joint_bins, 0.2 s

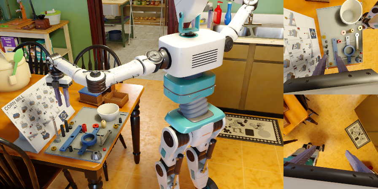R joints -9 127 33 100 -49 100 -152, 364 -355 1215, 0 0 -100, 0 -100 0, 128. L joints 120 99 -111 81 85 -98 -63, 305 653 974, -1 -2 -100, -72 -70 2, 36. Torso joints 393. Base. Camera -1011 911 1732, 76 -43 -49, -51 -86 -3

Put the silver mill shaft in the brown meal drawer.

128 128 128 128 128 128 128 255 123 124 132 93 127 132 95 72 128 128 128 128
